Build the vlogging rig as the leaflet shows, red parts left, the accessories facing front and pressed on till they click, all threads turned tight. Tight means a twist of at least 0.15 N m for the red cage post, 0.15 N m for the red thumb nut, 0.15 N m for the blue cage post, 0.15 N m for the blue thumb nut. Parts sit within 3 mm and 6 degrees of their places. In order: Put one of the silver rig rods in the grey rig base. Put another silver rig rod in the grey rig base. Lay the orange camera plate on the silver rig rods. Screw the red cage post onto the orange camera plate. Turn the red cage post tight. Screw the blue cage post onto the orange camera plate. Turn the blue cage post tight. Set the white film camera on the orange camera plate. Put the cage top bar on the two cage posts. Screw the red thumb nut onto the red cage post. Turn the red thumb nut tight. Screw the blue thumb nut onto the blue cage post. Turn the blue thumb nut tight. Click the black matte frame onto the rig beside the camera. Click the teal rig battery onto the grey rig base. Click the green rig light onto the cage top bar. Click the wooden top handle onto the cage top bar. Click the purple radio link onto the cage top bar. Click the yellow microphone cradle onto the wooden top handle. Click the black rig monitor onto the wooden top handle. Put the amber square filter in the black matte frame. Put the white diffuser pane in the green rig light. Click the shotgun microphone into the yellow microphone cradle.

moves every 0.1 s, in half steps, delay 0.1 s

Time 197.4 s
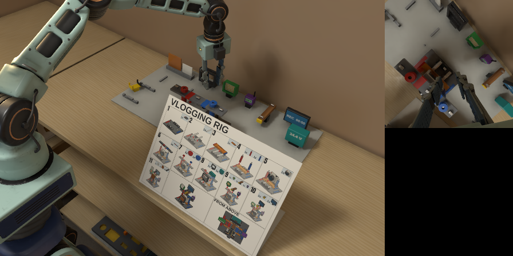C543 R528683503507599509586489550037e444596464

R501520581502406480500e505522509
R500520579501406478500
R501520581499408478500
R501518578498410476540
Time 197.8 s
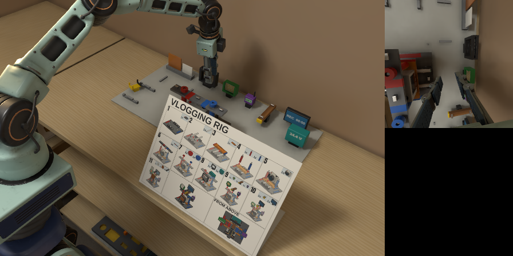C543 R528688521512598517530480593037e445601465

R501518573496416477540
R499516570496422477540
R502516559496434477540
R500514551497442479536
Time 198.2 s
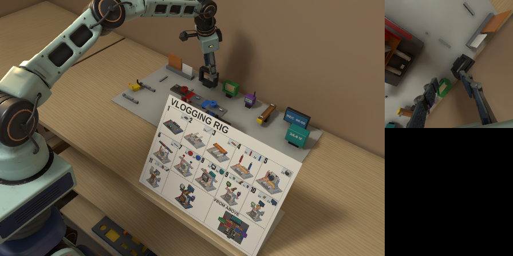C543 R528691537517596522467484593066e449609466

R500514551496444481500
R500516548496446481500
R502522543494452482500
R501522537495460484500
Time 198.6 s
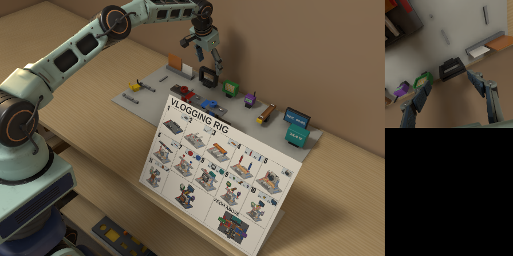C543 R528695547521594527430495572095e452617466

R501516522499478491500
R502506508501492497500
hold
R500500500
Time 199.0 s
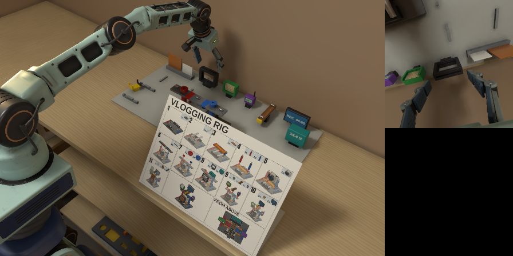C543 R528697551522593528420500560095e455624466

R498502501
R498514501
R500526500500498500500
R503530501
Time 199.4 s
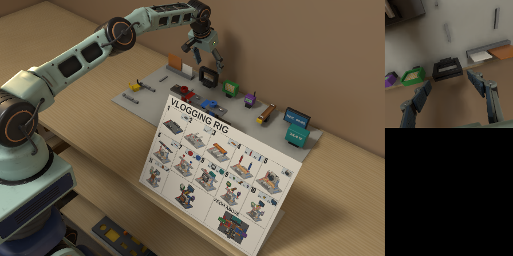C543 R528699551522593528420500560095e455624466

R503522501
R500512500
R498506501
hold
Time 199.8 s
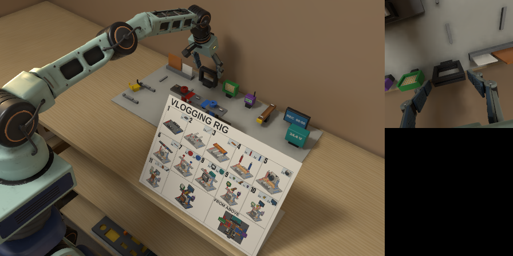C543 R528703551522593529420500560095e456628466

hold
hold
R500500500500500500460
R500500500500500500460
R500500500500500500460
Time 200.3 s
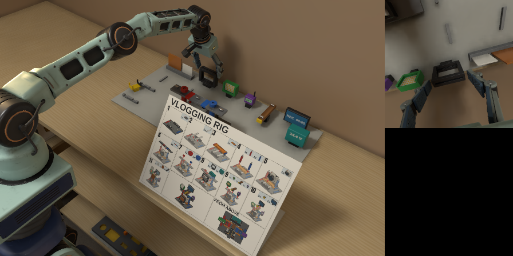C543 R528704551522593529420500560093e456628466

R500500500500500500460
R500500500500500500490
R500500500500500500490
R500484500500500500490
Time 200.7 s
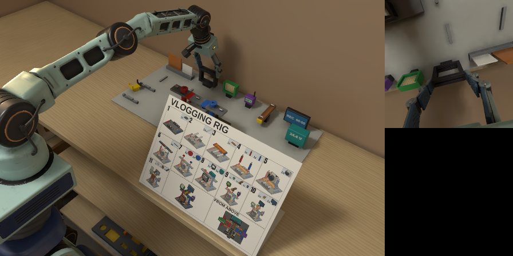C543 R528704551522593529420500560081e456628466

R500456500
R499428498
R498414497
R497410495
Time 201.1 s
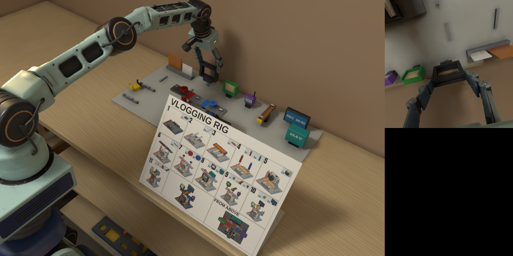C543 R528695551522593529420500560081e455623466

R497408490500502500500
R495410480e477434500
R489416462e455412498
R486434444
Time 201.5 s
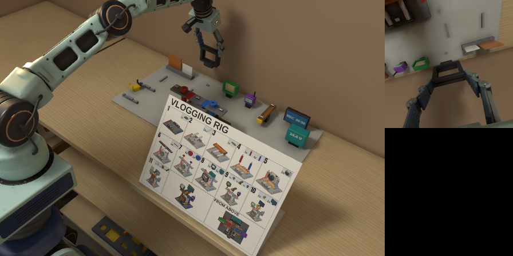C543 R528675549522593529420500560081e452610465

R477464425
R474486416
R468492405
R466492395
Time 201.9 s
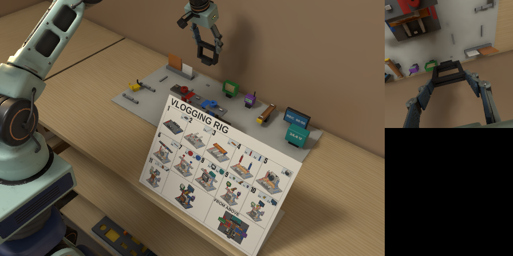C543 R523666534522593530420500560081e439587461

R463492389e455424455
R464494391
R464494391497502502500
R467492392
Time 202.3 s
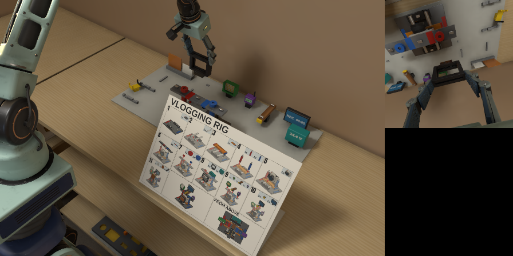C543 R515664511522593530420500560081e428569450

R467492392
R468494394
R471510399e483464443
R474530411e493478460
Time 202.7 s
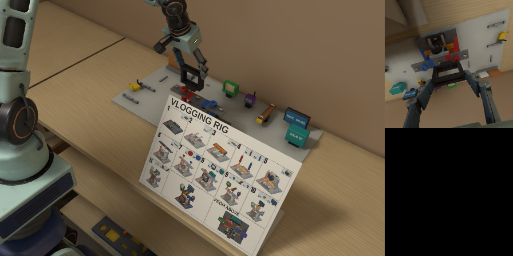C543 R508663488522593530420500561081e423556434

R483560443
R493582472
R501592490
R501588497
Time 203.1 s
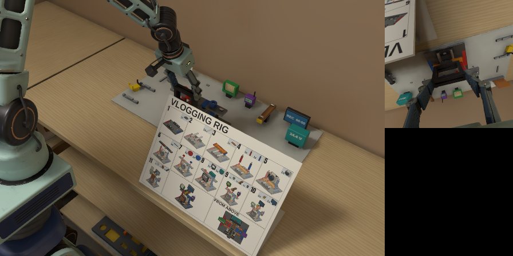C543 R504674475522593529420500561081e425554430

R499576498
R499564498500500500500
R500536500e520516514
Re502506508
